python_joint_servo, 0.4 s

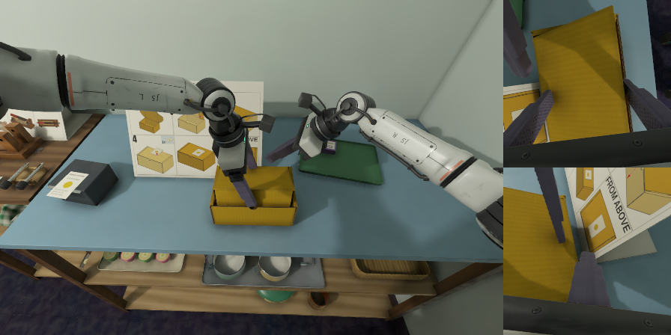R joints 66 24 -65 65 -89 61 -43, 624 -29 117, 20 63 -75, 96 -30 1, 0. L joints 101 18 -117 83 -71 53 -32, 531 24 111, 9 -25 -96, -100 -3 -9, 109. Torso joints 390. Base. Head 3 46. Camera 150 4 560, 70 4 -72, 5 -100 0
right.servo_j([1.151, 0.420, -1.138, 1.140, -1.558, 1.066, -0.758])
right.gripper.move(0.000)
left.servo_j([1.771, 0.315, -2.045, 1.440, -1.246, 0.931, -0.557])
left.gripper.move(0.109)
torso.move(0.390)
base.move(0.000, 0.000, 0.000)
head.move(0.052, 0.801)

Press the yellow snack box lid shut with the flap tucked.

right.servo_j([0.990, 0.703, -1.083, 1.650, -1.629, 0.852, -0.473])
left.servo_j([1.770, 0.315, -2.048, 1.443, -1.251, 0.927, -0.554])
left.gripper.move(0.108)
head.move(0.051, 0.800)
